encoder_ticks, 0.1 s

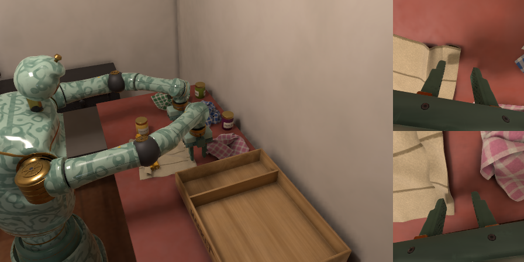R joints 112 8 -103 50 -110 103 -81, 661 -89 35, 1 -2 -100, 100 1 1, 42. L joints 105 13 -88 56 125 -112 -12, 657 109 35, 1 -1 -100, 100 -1 1, 42. Torso joints 197. Base. Camera 308 -1020 906, 28 75 -60, 93 -36 -1
3320,2134,872,2622,798,3214,1130,42,3244,2195,1052,2680,3470,778,1917,42,197,0,0,2048

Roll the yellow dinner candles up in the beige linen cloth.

3334,2120,868,2589,805,3235,1101,42,3258,2181,1057,2649,3485,758,1911,42,197,0,0,2048
